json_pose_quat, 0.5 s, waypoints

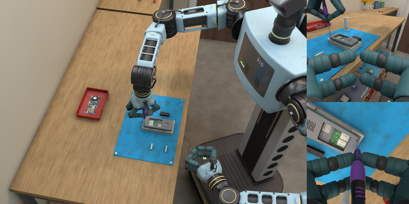R 504 -66 75, 1 -3 -100, 100 3 1, 3, tips 18 -10 107, 19 9 107, -19 5 109, -19 -4 109. L 374 142 76, 11 -99 -12, -99 -11 0, 3, tips 19 10 109, 19 -10 109, -19 -10 109, -19 10 109. Base. Camera 707 680 1135, -19 -59 -79, -95 31 0
{"right": {"position": [0.504, -0.066, 0.075], "rotation": [0.014, 0.696, 0.718, -0.006], "gripper": 0.003, "thumb": [0.018, -0.010, 0.107], "index": [0.019, 0.009, 0.107], "middle": [-0.019, 0.005, 0.109], "ring": [-0.019, -0.004, 0.109]}, "left": {"position": [0.374, 0.142, 0.076], "rotation": [0.442, 0.557, -0.498, 0.497], "gripper": 0.003, "thumb": [0.019, 0.010, 0.109], "index": [0.019, -0.010, 0.109], "middle": [-0.019, -0.010, 0.109], "ring": [-0.019, 0.010, 0.109]}, "base": [0.000, 0.000, 0.000]}

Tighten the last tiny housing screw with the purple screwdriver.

{"right": {"position": [0.489, -0.060, 0.073], "rotation": [0.012, 0.943, 0.331, -0.015], "gripper": 0.000, "thumb": [0.018, 0.000, 0.100], "index": [0.028, -0.006, 0.094], "middle": [-0.019, -0.013, 0.092], "ring": [-0.019, 0.014, 0.092]}, "left": {"position": [0.375, 0.142, 0.076]}}
